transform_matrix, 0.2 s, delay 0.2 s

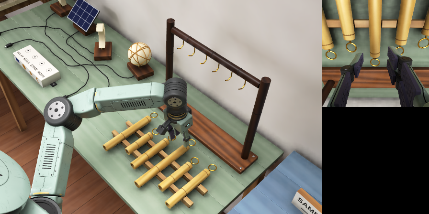R 740 -122 110, 14 -3 -99, 22 98 0, 45. Camera 35 -533 1141, 56 39 -73, 58 -82 0
matrix: -0.967 0.215 0.138 0.740 0.213 0.977 -0.028 -0.122 -0.141 0.003 -0.990 0.110; gripper: 0.045

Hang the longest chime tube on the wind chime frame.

matrix: -0.972 0.215 0.096 0.738 0.214 0.977 -0.014 -0.122 -0.097 0.007 -0.995 0.099
